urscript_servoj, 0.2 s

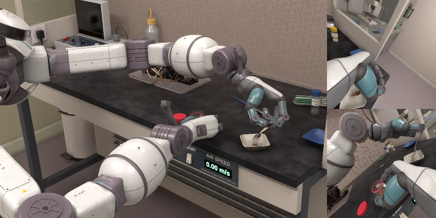R joints 109 49 -79 111 -107 19 -98, 759 46 36, -13 92 -37, 99 14 0, 44, tips 22 23 153, 30 87 154, 5 88 154. L joints 123 23 -77 75 83 -49 79, 952 -126 99, -9 -79 -60, -97 -7 24, 0, tips 25 -45 133, 27 -66 136, 9 -55 84. Torso joints 279. Camera 749 -1368 744, -6 91 -42, 100 5 -5
servoj([1.9056, 0.8541, -1.3845, 1.9355, -1.8597, 0.3332, -1.7039]) # right
rq_move(161) # right
set_thumb([0.022, 0.023, 0.153]) # right
set_index([0.030, 0.087, 0.154]) # right
set_middle([0.005, 0.088, 0.154]) # right
servoj([2.1481, 0.4058, -1.3484, 1.3043, 1.4450, -0.8548, 1.3795]) # left
rq_move(255) # left
set_thumb([0.025, -0.045, 0.133]) # left
set_index([0.027, -0.066, 0.136]) # left
set_middle([0.009, -0.055, 0.084]) # left
set_torso([0.279])

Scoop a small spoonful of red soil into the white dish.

servoj([1.9153, 0.8558, -1.3867, 1.9382, -1.8584, 0.3359, -1.6977]) # right
rq_move(192) # right
set_thumb([0.024, 0.055, 0.145]) # right
set_index([0.029, 0.068, 0.149]) # right
set_middle([0.006, 0.075, 0.151]) # right
servoj([2.0999, 0.4336, -1.2896, 1.2866, 1.5886, -0.7921, 1.3050]) # left
set_thumb([0.025, -0.048, 0.133]) # left
set_index([0.028, -0.061, 0.133]) # left
set_middle([0.009, -0.055, 0.085]) # left
set_torso([0.275])
